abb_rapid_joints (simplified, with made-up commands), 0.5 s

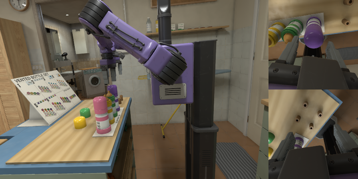R joints 146 72 55 126 73 119 -125, 381 -281 211, 0 0 -100, -72 -69 0, 94. L joints 130 6 75 99 -24 -91 91, 361 -78 200, 0 0 -100, -32 -95 0, 67. Torso joints 730. Base. Camera 137 784 344, 10 -97 -23, -99 -8 -8
T_ROB_R: MoveAbsJ [146.2,72.4,54.7,125.5,73.1,119.3,-124.9], v10, fine, tool0;
T_ROB_R: g_MoveTo 94.0;
T_ROB_L: MoveAbsJ [130.1,6.0,75.2,99.0,-24.1,-91.2,91.3], v10, fine, tool0;
T_ROB_L: g_MoveTo 66.6;
Set_torso [729.9];
Set_base [0.0,0.0,0.0];

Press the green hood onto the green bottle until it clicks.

T_ROB_R: MoveAbsJ [146.3,72.3,54.8,125.4,73.1,119.4,-125.0], v10, fine, tool0;
T_ROB_L: MoveAbsJ [124.8,8.7,71.5,90.7,-26.7,-94.6,81.5], v150, fine, tool0;
T_ROB_L: g_MoveTo 70.6;
Set_base [-0.1,0.0,0.0];
